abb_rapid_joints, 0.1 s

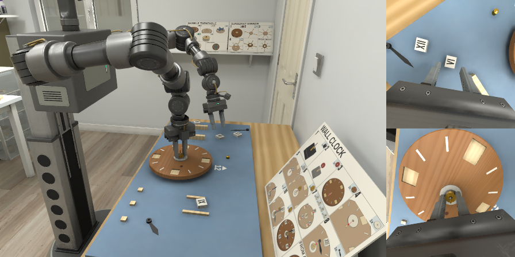R joints 103 9 -127 103 -53 5 -126, 486 -106 62, 0 0 -100, 79 61 0, 25. L joints 98 26 -124 89 -41 3 -74, 622 172 71, 23 -25 -94, -75 -67 0, 46. Torso joints 753. Camera 655 -991 566, -12 91 -40, 99 13 0
T_ROB_R: MoveAbsJ [102.9,8.7,-127.3,103.3,-53.1,4.8,-125.6], vmax, fine, tool0;
T_ROB_R: g_MoveTo 24.7;
T_ROB_L: MoveAbsJ [98.1,25.6,-123.9,88.7,-40.6,2.6,-73.5], vmax, fine, tool0;
T_ROB_L: g_MoveTo 46.5;
Set_torso [753.1];

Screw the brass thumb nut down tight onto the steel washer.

T_ROB_R: MoveAbsJ [100.5,10.2,-123.1,102.7,-57.6,3.6,-97.1], vmax, fine, tool0;
T_ROB_R: g_MoveTo 0.0;
